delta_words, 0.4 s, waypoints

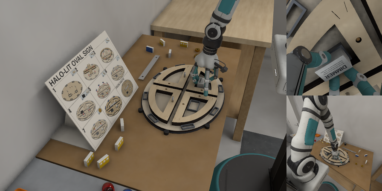R 261 742 1095, -10 99 2, -93 -10 34, 31, tips 0 -22 146, 113 -36 129, 13 21 148, -14 20 148, -113 -36 129. Base. Camera 786, 0 60 80, 100 1 0

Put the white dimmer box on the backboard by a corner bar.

R right 1 up 11 open 14t500491500i500500500m505506499r495506499l500500500 B500500500
